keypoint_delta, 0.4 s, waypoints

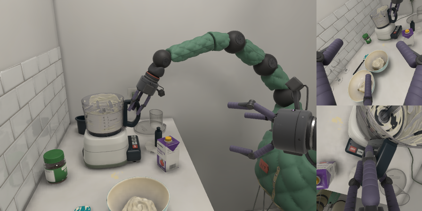R -103 373 976, -49 87 -10, -82 -42 39, 32. L 174 225 505, -76 15 64, 64 -1 76, 102. Camera 600, 0 34 94, 100 0 0

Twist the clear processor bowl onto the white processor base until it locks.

R498501496535518485470488517 L500500499
